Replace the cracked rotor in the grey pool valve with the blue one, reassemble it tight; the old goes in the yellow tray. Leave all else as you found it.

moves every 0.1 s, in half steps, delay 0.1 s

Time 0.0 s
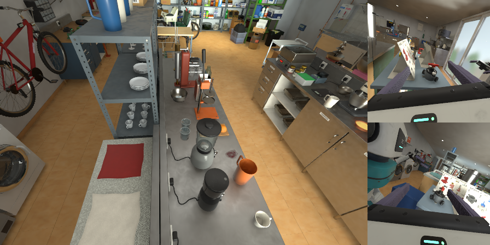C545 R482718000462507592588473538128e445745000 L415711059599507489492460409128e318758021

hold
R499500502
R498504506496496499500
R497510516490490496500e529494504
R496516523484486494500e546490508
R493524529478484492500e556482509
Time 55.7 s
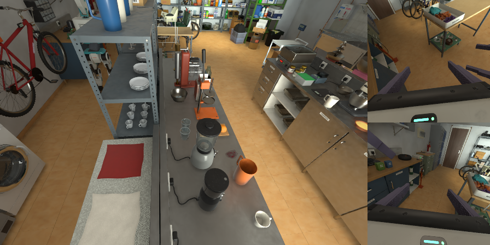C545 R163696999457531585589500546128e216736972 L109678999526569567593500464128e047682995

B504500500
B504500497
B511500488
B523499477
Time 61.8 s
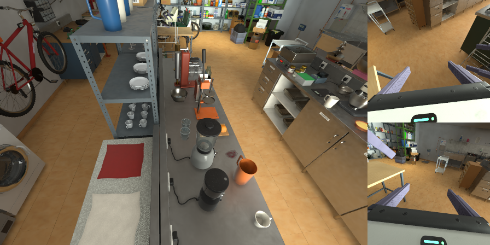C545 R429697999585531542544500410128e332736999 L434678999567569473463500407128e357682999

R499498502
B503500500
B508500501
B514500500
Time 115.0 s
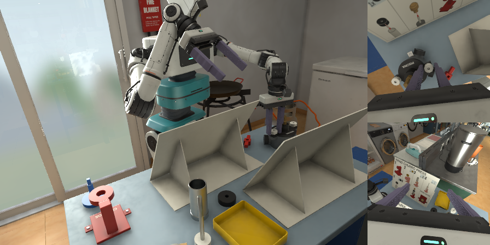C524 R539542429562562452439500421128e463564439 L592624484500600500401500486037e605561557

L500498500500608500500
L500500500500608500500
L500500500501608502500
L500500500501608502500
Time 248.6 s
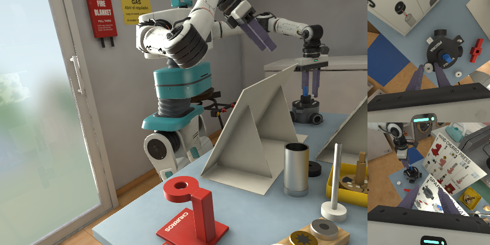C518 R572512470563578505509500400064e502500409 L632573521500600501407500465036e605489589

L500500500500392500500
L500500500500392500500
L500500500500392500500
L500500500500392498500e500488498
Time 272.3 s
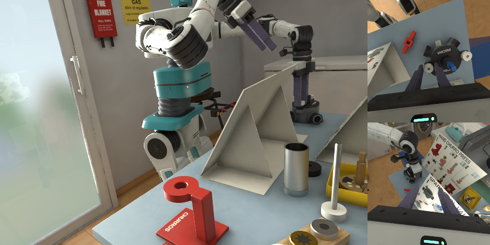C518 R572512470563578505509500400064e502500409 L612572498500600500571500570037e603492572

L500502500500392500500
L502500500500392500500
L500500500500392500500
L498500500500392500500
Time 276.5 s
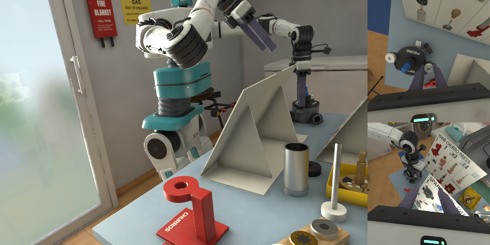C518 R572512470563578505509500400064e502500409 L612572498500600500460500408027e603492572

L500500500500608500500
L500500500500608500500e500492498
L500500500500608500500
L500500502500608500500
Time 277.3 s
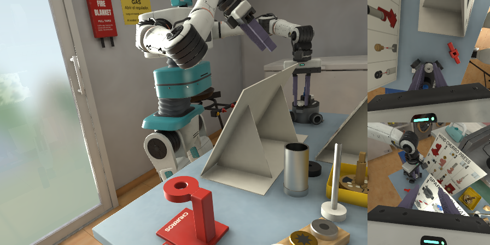C518 R572512470563578506509500400064e502500409 L612572498500600500412500548027e603492572

L500500500500608500500
L500500500500608500500
L500500502500608500500
L500500502500608500500
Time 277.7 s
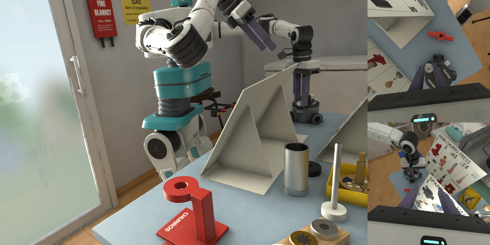C518 R572512470563578506509500400064e502500409 L612572498500600500476500597027e603492572

L500500500500608500500
L500500500500606500500
L500500500500606500500
L500500500500604500510
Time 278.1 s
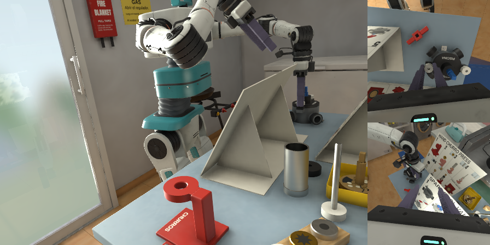C518 R572512470563578505509500400064e502500409 L612572498500600500555500583027e603493572

L500500500500586500500
L500500500500558500500
L500500500500510500500
L500500500500462500500
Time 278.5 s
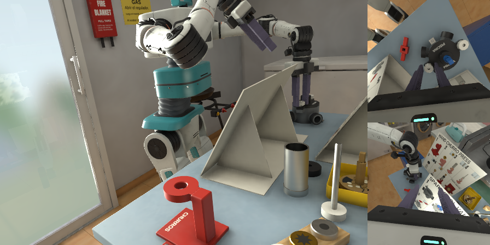C518 R572512470563578505509500400064e502500409 L612572498500600500594500534037e603493572

L500500500500426500500e500492500
L500500500500402500500
L500500500500394500500
L500502500500392500500
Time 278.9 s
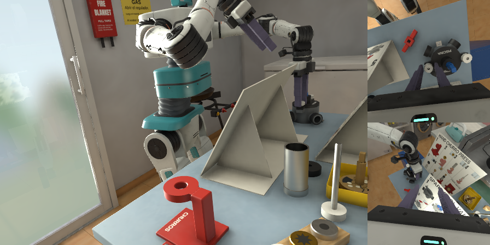C518 R572512470563578505509500400064e502500409 L612572498500600500567500575037e603492572

L500500500500392500500
L500500500500392500500
L500500500500392500500
L500500500500392500500
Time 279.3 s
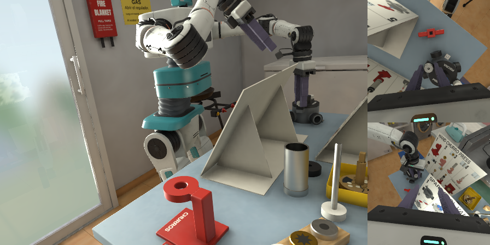C518 R572512470563578505509500400064e502500409 L612572498500600500490500599037e603493572

L500500500500392500500
L500500500500392500500e500494500
L500500500500392500500
L500500500500394500500
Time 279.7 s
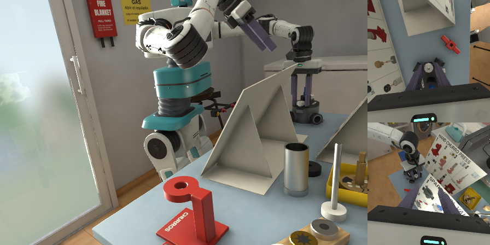C518 R572512470563578505509500400064e502500409 L612573498500600500419499559037e603492571

L500500498498394500500
L500500500500392498500
L500500500500392500500
L500500500500392500500
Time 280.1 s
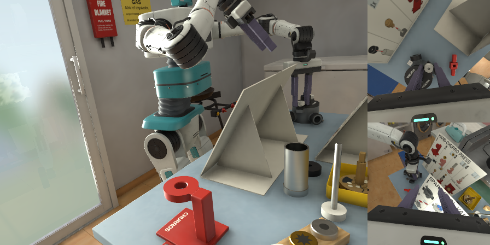C518 R572512470563578505509500400064e502500409 L612573498500600500402500481037e603492572

L500500500500392500500
L500500500500392500500e502490498
L500500500500392500500
L500498500500392500500
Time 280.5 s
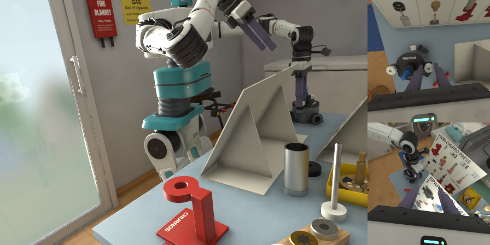C518 R572512470563578505509500400064e502501409 L612573498500600500448500415037e603492572

L500500500500392500500
L500500500500392500500
L500500500500392500500
L500500500500392500500
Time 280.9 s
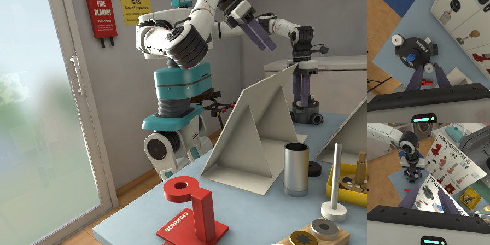C518 R572512470563578506509500400064e503501409 L612573498500600500518500402037e603491572

L500500500500394500500
L500500500500398500485
L500500500502416500500
L500500500502438500500
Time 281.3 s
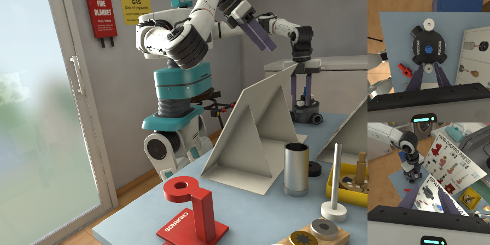C518 R572512470563578506509500400064e503501409 L612573498500600499589500454037e603491572

L500500500500466500500
hold
hold
hold
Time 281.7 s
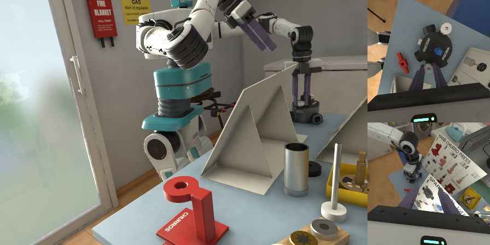C518 R572512470563578506509500400064e503501409 L612573498500600500598500482027e603491571

hold
L500500500500524500500
L500500500500550500500
L500500500500576500500
L500500500500598500500
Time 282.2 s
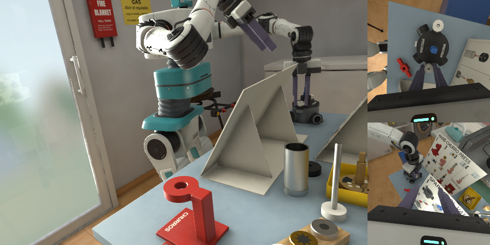C518 R572512470563578505509500400064e503501409 L612573498500600500590500457027e603491571

L500500500500606500500
L500500500500608500500
L500500500500608500500
L500500500500608500500
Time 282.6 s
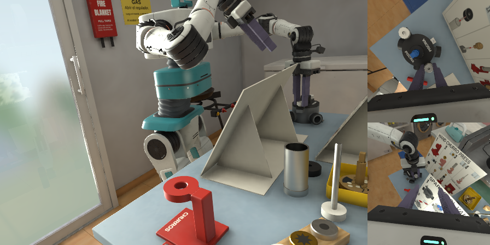C518 R572512470563578505509500400064e503501409 L612573498500600500531500405027e603492572

L500500500500608500500e500494500
L500500500500608500500
L500500500500608500500
L500500500500608500500
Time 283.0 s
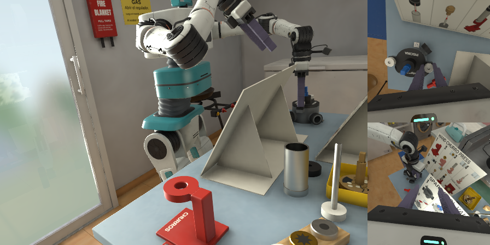C518 R572512470563578505509500400064e502500409 L612573498500600500451500413027e603491572

L500500500500608500500
L500500500500608500500
L500500500500608500500
L500500500500608500500
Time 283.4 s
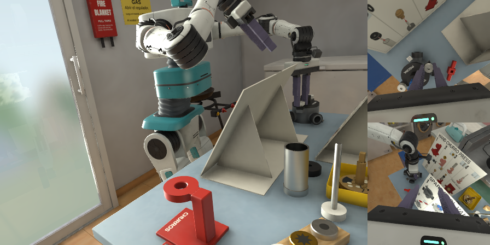C518 R572512470563578505509500400064e502501409 L612573498500600500402500478027e603492572

L500500500500608500500
L500500500500608500500
L500500500500608500500
L500500500500608500500
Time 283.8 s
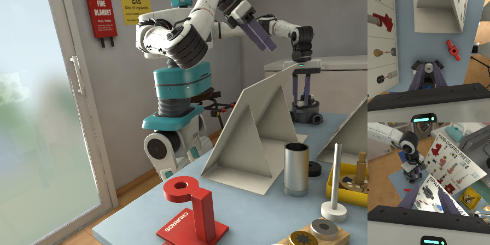C518 R572512470563578505509500400064e502501409 L612573498500600500418500557027e603493572

L500500500500608500500
L500500500500608500500e500492498
L500500500500608500500
L500500500500608500500
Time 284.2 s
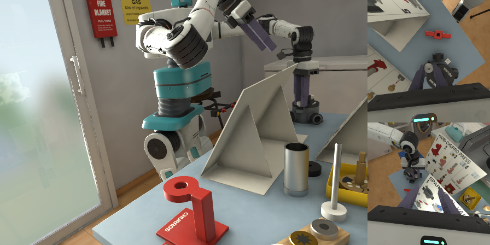C518 R572512470563578505509500400064e502500409 L612573498500600500487500599027e603492571

L500500500500608500500
L500500500500608500500
L500500500500608500500
L500500500500604500510
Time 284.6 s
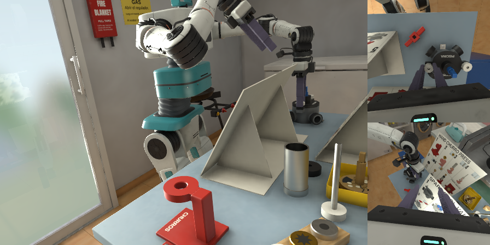C518 R572512470563578506509500400064e502501409 L612573498500600500564500577027e603493571

L500500500500584500500
L500500500500556500500
L500500500500510500500
L500500502500462500500
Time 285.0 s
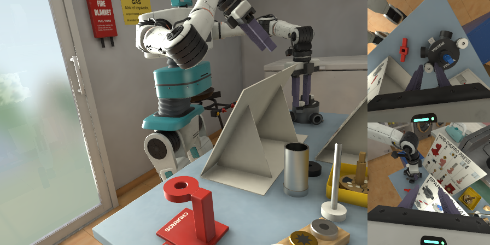C518 R572512470563578505509500400064e502500409 L612573498500600500594500533037e603493571

L500500502500426500500
L500500500500402500500
L500500500500394500500
L498500500500392500500e500494500
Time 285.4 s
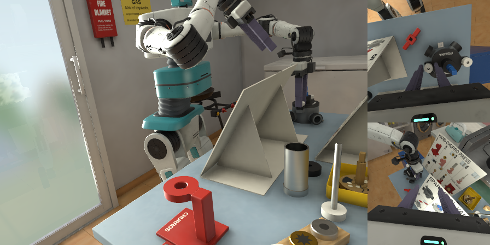C518 R572512470563578505509500400064e502500409 L612573498500600500558500581037e603493572

L498500500500392500500
L500500498500392500500
L500502500500392500500
L500500500500392500500
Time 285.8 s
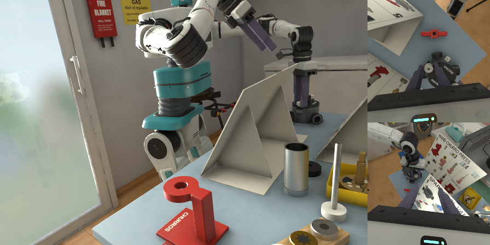C518 R572512470563578505509500400064e502500409 L612573498500600500479500598037e603493571

L500500500500392500500
L500500500500392500500
L500500500500392498500
L500500500500394498500e500492502
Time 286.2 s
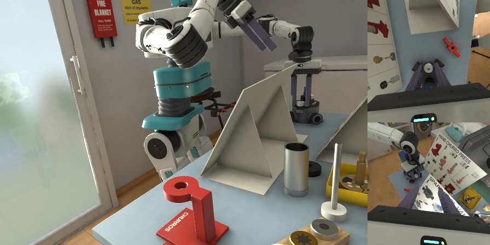C518 R572512470563578505509500400064e502500409 L612573498500600500414500551037e603493571

L500500500500394500500
L500500500498392500500
L500500500498392500500
L502500500500392500500
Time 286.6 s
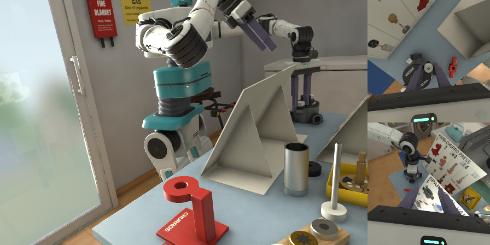C518 R572512470563578505509500400064e502500409 L611573498500600500404500471037e603492572

L502500500500392500500
L500500498500392500500
L500500500500392500500
L500500500500392500500e501490496
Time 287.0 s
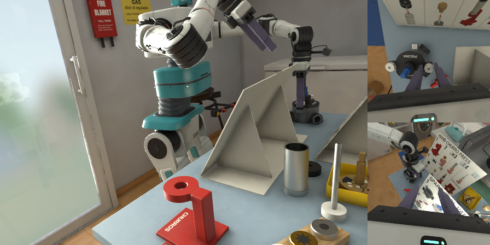C518 R572512470563578505509500400064e502500409 L612573498500600500457500410037e603492572

L500500500500392500500
L500498500500392500500
L500498500500392500500
L500500500500392500500
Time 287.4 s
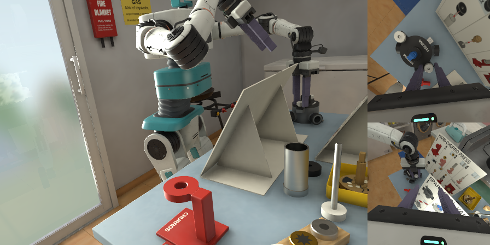C518 R572512470563578506509500400064e503501409 L612573498500600500538500407037e603491572

L500500500500394500500
L500500500500398500485
L500500500500414500500
L500500500500438500500
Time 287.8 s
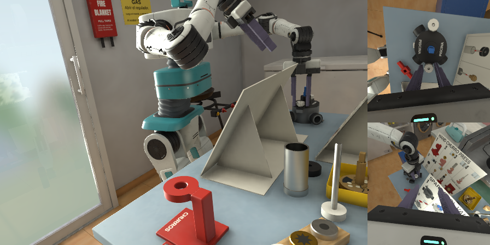C518 R572512470563578506509500400064e503501409 L612573498500600500592500462037e603491572

L500500500500468500500
hold
hold
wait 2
L500500500500522500500
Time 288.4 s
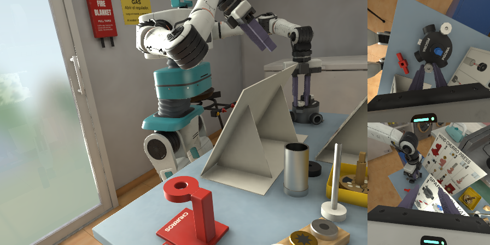C518 R572512470563578506509500400064e503501409 L612573498500600500598500482027e603491571

L500500500500550500500
L500500500500576500500
L500500500500598500500
L500500500500606500500
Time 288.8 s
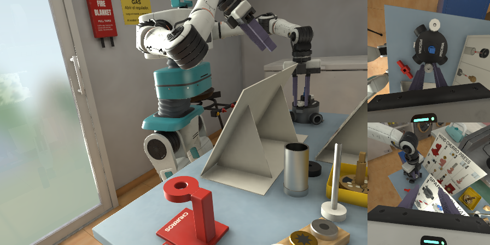C518 R572512470563578505509500400064e503501409 L612573498500600500586500449027e603491572

L500500500500608500500
L500500500500608500500
L500500500500608500500
L500500500500608500500e500496498
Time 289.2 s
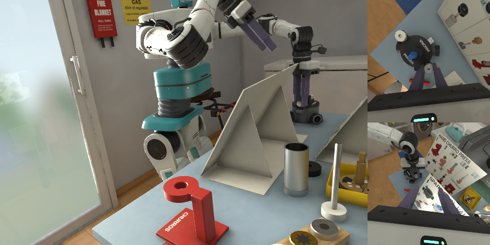C518 R572512470563578505509500400064e503501409 L612573498500600499521500402027e603492572

L500500500500608500500
L500500500500608500500
L500500500500608500500
L500500500500608500500
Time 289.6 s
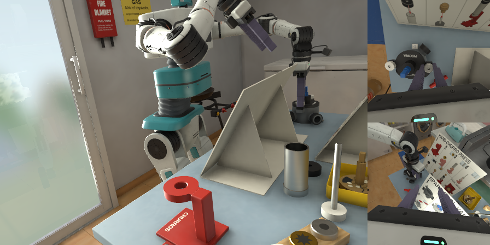C518 R572512470563578505509500400064e502501409 L612573498500600500442499419027e603492572

L500500500500608500500
L500500500500608500500
L500500500500608500500
L500500500500608500500
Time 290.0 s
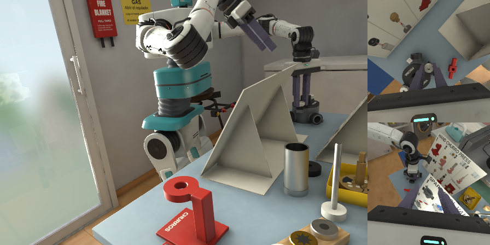C518 R572512470563578505509500400064e502501409 L612573498499600500401499488027e603493572

L500500500500608500500
L500500500500608500500
L500500500500608500500
L500500500500608500500e500494500
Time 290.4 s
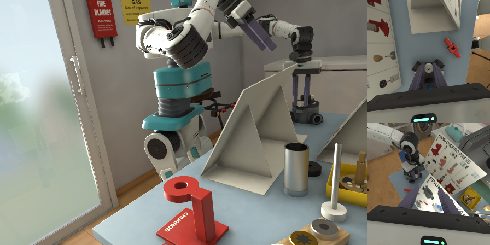C518 R572512470563578505509500400064e502501409 L612573498500600500424500565027e603493571

L500500500500608500500
L500500500500608500500
L500500500500608500500
L500500500500608500500
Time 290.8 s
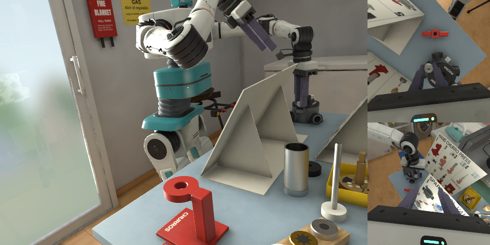C518 R572512470563578506509500400064e502501409 L612573498500600500487500599027e603493571

L500500500500608500500
L500500500500608500500
L500500500500604500510
L500500500500584500500
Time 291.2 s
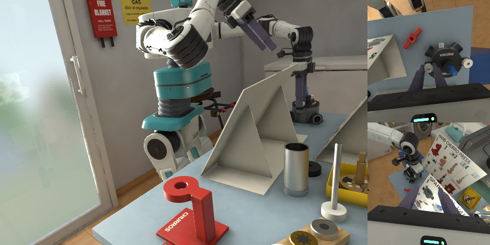C518 R572512470563578506509500400064e502501409 L612573498500600500572500570027e603493572

L500500500500556500500
L500500500500510500500
L500500500500462500500
L500500500500426500500e500496498
